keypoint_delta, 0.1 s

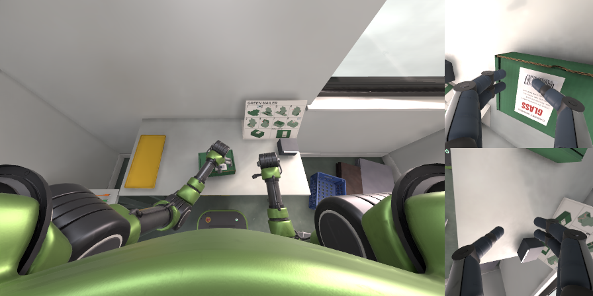R 239 834 296, 4 90 44, -39 -39 83, 50, tips 0 -34 146, 12 33 147, -12 33 147. L 16 898 347, 40 91 5, -91 41 -11, 42, tips 0 31 145, 12 -29 146, -12 -29 146. Base. Head 0 62. Camera 1007, 0 88 47, 100 0 0

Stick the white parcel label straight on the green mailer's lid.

R500500500502502496498499504t500500500i500500500m500500500 L500510499495501499503498500t500501501i500499500m500499500 B500500500
